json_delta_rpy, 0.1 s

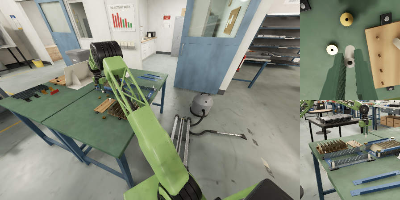R 1008 204 99, 0 0 -100, -72 -69 0, 15. Base. Camera 18 156 628, 72 -35 -60, -44 -90 0

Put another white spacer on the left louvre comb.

{"arm": {"position": {"x": -2.3, "y": -23.5, "z": 0.0}, "grip": 0.00}}
